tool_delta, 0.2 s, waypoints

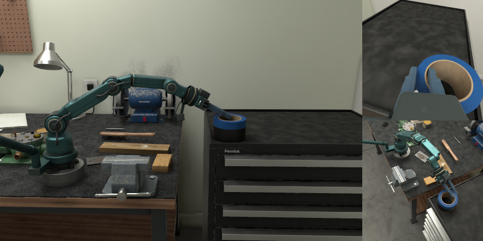R 163 300 1091, 86 49 17, 19 1 -98, 20. Camera 511, 0 28 96, 100 0 0

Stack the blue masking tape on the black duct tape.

R499500500500499500525
